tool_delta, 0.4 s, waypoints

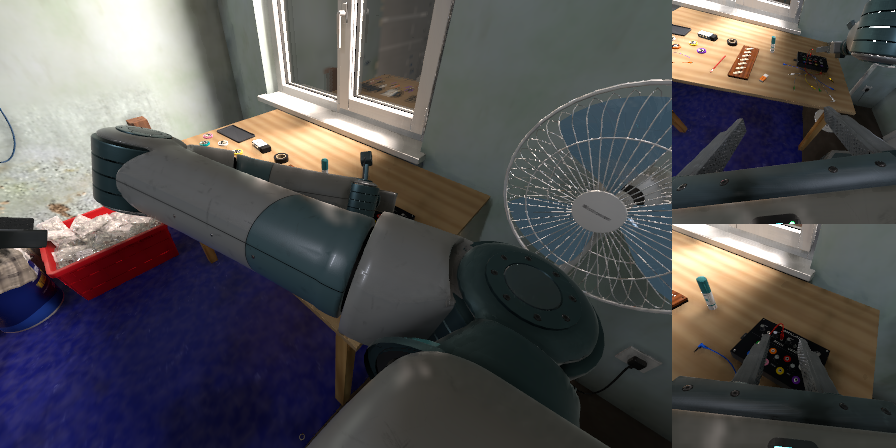R 113 460 624, 27 55 79, 94 1 -33, 45. L -470 291 301, 59 57 57, 80 -30 -53, 128. Camera 585, 0 67 74, 100 0 0

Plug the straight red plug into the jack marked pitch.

R505500487498490501500 L500500500500500500500
